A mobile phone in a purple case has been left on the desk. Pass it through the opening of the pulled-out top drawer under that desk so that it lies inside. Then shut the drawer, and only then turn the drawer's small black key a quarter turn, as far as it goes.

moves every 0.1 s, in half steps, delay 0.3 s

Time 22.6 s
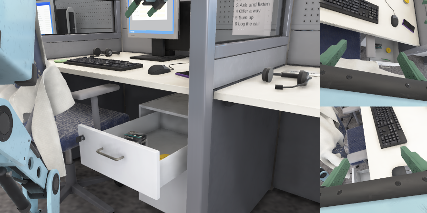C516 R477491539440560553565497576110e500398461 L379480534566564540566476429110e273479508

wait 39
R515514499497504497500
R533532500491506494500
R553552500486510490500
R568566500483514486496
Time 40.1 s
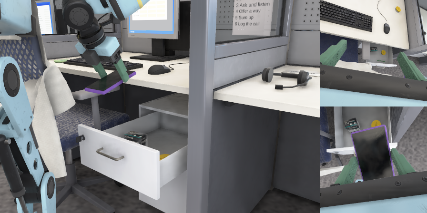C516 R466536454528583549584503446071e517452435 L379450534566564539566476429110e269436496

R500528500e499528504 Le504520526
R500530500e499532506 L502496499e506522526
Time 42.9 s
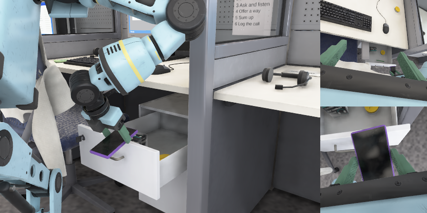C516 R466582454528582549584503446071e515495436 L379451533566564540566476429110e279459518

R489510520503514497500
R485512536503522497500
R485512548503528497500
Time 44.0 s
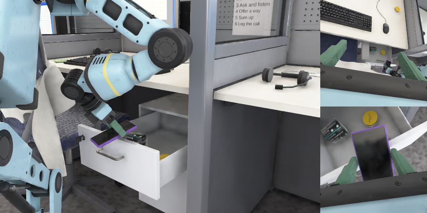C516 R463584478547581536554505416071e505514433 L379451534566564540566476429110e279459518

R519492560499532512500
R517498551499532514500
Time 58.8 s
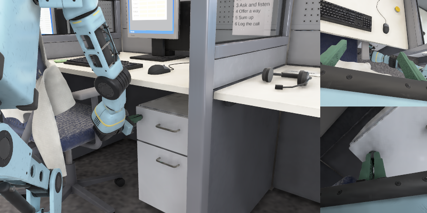C516 R474604572563500577564557448005e459545485 L379451534566564540566476429110e279459518

R500502500546500558500
R500502500538500548500
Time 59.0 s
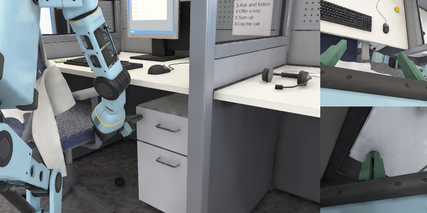C516 R474604572563500577550576459005e459545485 L379451533566564540566476429110e279459518

R500502500529500536500
R500500500521500525500
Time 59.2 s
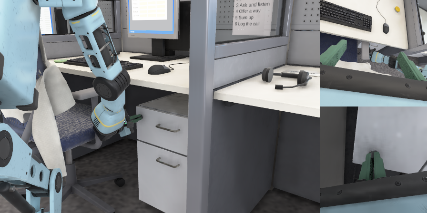C516 R474604572563500577529593477005e458545484 L379451533566564540566476429110e279459518

R500500500514500518500
R500500500507500512500
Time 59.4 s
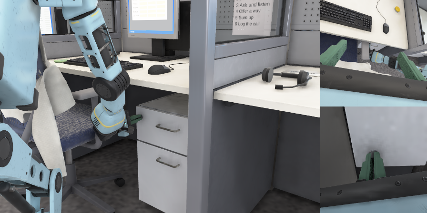C516 R474604572563500577511599492005e458545484 L379451533566564540566476429110e279459518

R500500500506500510500
R500500500500500500500
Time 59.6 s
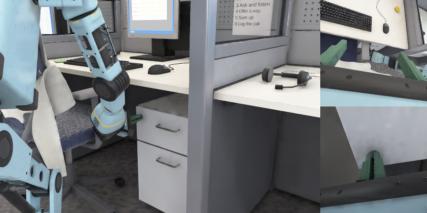C516 R474604572563500577499600501005e458545484 L379451534566564540566476429110e279459518

hold
hold
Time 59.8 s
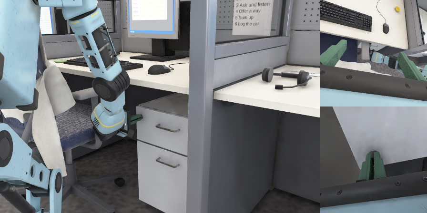C516 R474604572563500577498600502005e458545484 L379451534566564540566476429110e279459518

hold
hold
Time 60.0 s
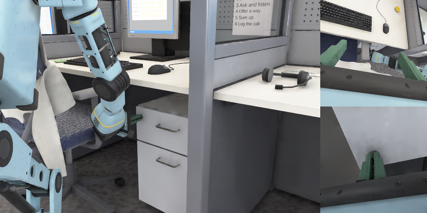C516 R474604572563500577499600501005e458545484 L379451534566564540566476429110e279459518

R500500500501500502517
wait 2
R500500500500500500500
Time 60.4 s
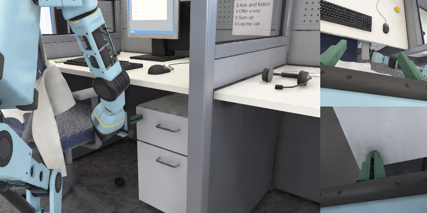C516 R474604572563500577499600501005e458545484 L379451534566564540566476429110e279459518

R500500500500500500512
R494500492
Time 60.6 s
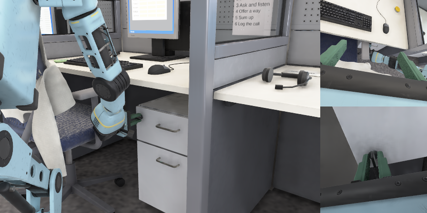C516 R474604572563500577498600502022e458545484 L379451534566564540566476429110e279459518

R483500477500500500521
R480500454
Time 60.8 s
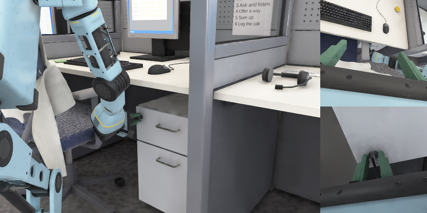C516 R474604572563500577498600502022e458545484 L379451534566564540566476429110e279459518

R484500430500500500523
R495502417
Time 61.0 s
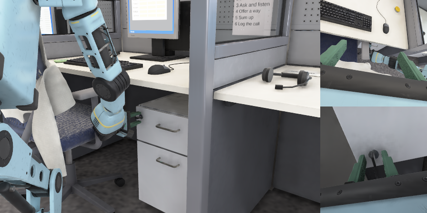C516 R473604572563500577498600502034e458546483 L379451534566564540566476429110e279459518

R507500417500500498508
R512500433
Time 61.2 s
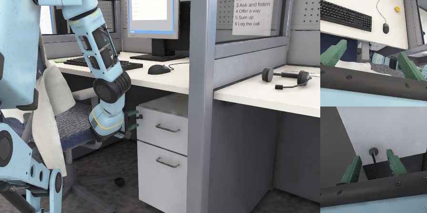C516 R470604565563500577498600502062e462547476 L379451534566564540566476429110e279459518

R509500453
R506500475
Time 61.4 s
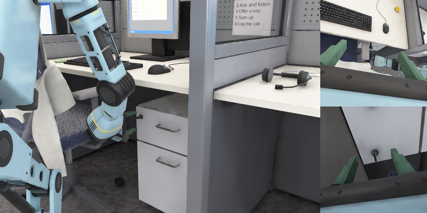C516 R470604558563500577498600501071e464547472 L379451533566564540566476429110e279459518

R502500490
R500500498
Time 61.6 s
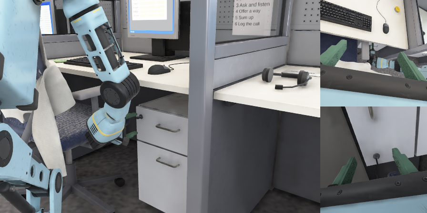C516 R471604550563500577498600501077e468547467 L379451533566564540566476429110e279459518

hold
hold
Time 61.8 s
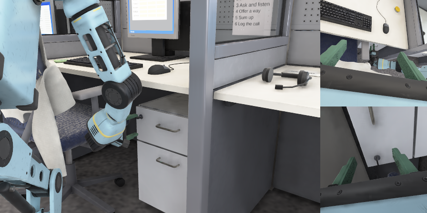C516 R472604546563500577498600502077e469546464 L379451533566564540566476429110e279459518

hold
hold
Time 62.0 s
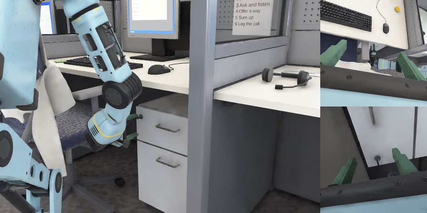C516 R472604546563500577498600502077e469546464 L379451534566564540566476429110e279459518

hold
hold
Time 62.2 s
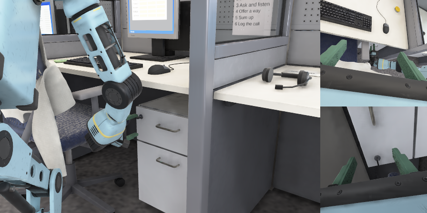C516 R472604546563500577498600502077e469547464 L379451534566564540566476429110e279459518

hold
hold
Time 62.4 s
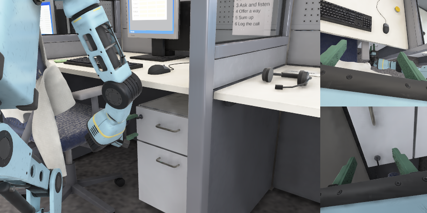C516 R472604546563500577498600502077e469547464 L379451534566564540566476429110e279459518

hold
hold
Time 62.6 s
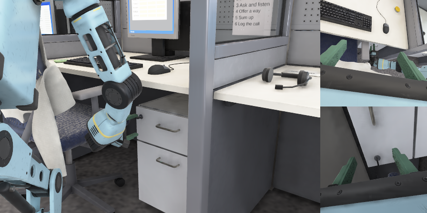C516 R472604546563500577498600502077e469547464 L379451534566564540566476429110e279459518

done
